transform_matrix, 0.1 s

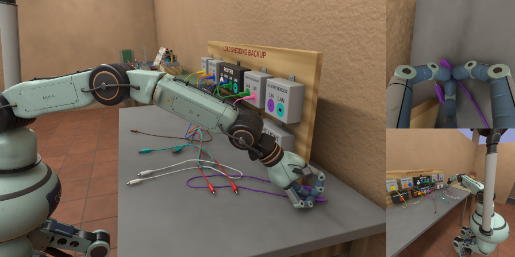R 737 -393 10, 64 -26 -72, -67 27 -69, 5, tips 0 -8 132, 10 5 132, -11 6 132. Base. Camera 319 -869 424, 22 91 -35, 97 -25 -4
matrix: -0.371 -0.674 0.639 0.737 -0.928 0.267 -0.258 -0.393 0.003 -0.689 -0.725 0.010; gripper: 0.005; thumb: 0.000 -0.008 0.132; index: 0.010 0.005 0.132; middle: -0.011 0.006 0.132
base: 0.000 0.000 0.000

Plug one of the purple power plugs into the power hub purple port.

matrix: -0.371 -0.675 0.638 0.737 -0.929 0.267 -0.258 -0.393 0.004 -0.688 -0.725 0.012; gripper: 0.000; thumb: 0.000 -0.006 0.130; index: 0.005 0.003 0.129; middle: -0.006 0.004 0.129
